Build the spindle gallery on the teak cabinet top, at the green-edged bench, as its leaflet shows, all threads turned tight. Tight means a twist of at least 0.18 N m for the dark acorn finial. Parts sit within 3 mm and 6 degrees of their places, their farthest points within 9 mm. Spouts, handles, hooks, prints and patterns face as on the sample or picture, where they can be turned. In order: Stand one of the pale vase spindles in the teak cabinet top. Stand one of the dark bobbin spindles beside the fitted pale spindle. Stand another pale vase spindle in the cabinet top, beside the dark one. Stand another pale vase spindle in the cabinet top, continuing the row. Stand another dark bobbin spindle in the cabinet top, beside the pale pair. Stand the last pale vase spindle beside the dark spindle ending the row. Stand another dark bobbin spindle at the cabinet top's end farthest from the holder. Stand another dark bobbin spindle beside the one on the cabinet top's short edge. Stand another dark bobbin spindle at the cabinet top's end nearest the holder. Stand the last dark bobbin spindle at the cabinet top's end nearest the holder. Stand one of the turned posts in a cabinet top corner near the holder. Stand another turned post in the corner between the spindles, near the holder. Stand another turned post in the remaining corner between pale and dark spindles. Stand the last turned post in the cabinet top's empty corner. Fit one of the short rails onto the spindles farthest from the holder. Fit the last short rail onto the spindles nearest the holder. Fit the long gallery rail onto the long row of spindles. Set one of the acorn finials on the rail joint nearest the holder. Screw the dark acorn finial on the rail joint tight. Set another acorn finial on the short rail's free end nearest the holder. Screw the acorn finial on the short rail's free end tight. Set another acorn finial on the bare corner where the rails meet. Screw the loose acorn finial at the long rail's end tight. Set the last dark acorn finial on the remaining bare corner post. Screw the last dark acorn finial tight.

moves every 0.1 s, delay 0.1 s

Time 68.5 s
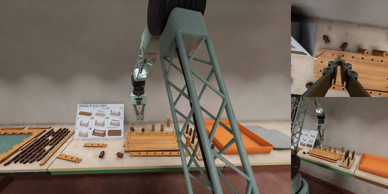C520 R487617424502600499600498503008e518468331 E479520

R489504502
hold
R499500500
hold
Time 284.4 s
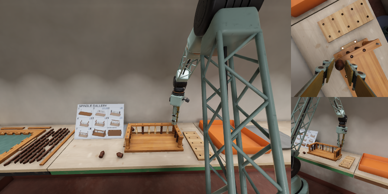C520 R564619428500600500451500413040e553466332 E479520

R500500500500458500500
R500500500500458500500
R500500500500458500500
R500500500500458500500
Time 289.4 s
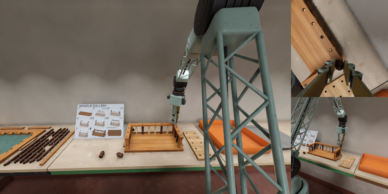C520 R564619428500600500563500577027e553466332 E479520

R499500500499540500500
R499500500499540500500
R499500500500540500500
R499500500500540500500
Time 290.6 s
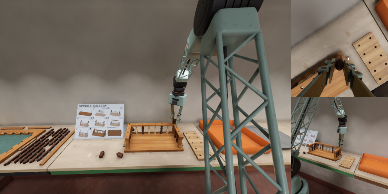C520 R564619428500600500576500435027e553466332 E479520

R499500500500507500500
R500499501500505500500
hold
hold
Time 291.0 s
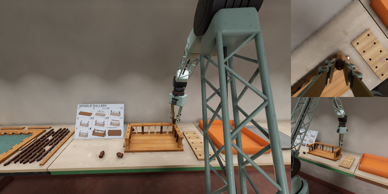C520 R564619428500600500570500429027e553467332 E479520

R499499501500501500515
hold
hold
hold
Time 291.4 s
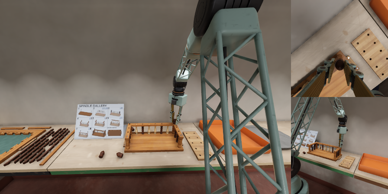C520 R564619428500600500569500428039e553467332 E479520

hold
hold
R501492499
R500483500500500500510
R495472500500504500500
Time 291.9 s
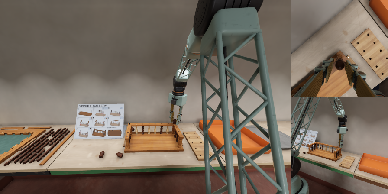C520 R564619428500600499569500428042e553466331 E479520

R488469503499508500500
R476478504498513501500
R465493507497517501500
R459503507497519501500
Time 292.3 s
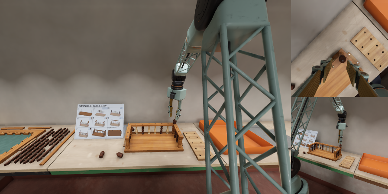C520 R559606429499600499561500421052e551464327 E479520

R458504507498519501500
R459505507498519502500
R458506507498519503500
R459506508498519503500
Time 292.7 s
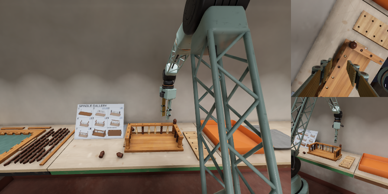C520 R541608432498600496536497407052e544466332 E479520

R459505507499519503500
R459506507499518503500
R459505507499518503500
R458505508499519504500
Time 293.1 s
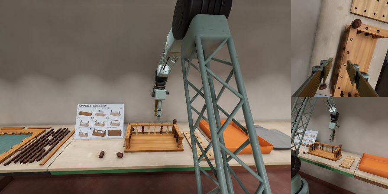C520 R526610434495600494513495401052e538469336 E479520

R459505507499519504500
R459505507500519504500
R458506508500519504500
R459506507500519504500
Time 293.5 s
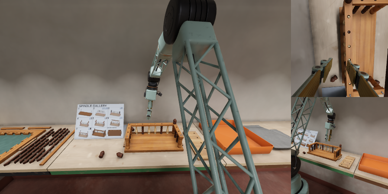C520 R506612438490599494482493402052e531471340 E479520

R459506508500519504500
R459507507500519504500
R459509507500519504500
R461514507501519504500
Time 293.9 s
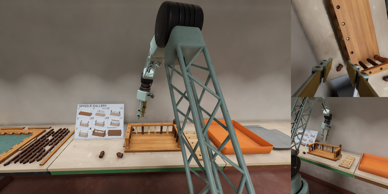C520 R491614440486599497458491410052e524474343 E479520

R463519507501518504500
R468525506501518504500
R475531505501518503500
R485537503502517503500
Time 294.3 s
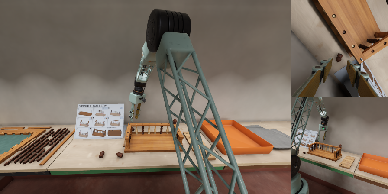C520 R474621443483598501436489424052e517477346 E479520

R492539502502513503500
R498532501502507502500
R501524500
R501512499
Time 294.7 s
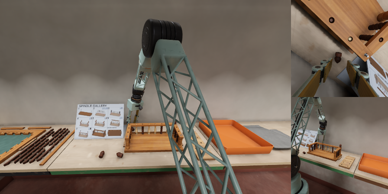C520 R468637444480598506421488440052e514482351 E479520

R501504500
hold
hold
R501504500
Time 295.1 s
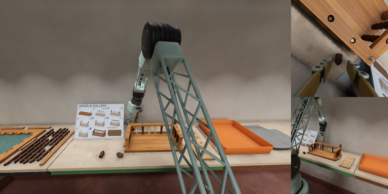C520 R468641444480598507421488440052e514483352 E479520

R502509500500501500500
R501515500
R501516499
R500515499
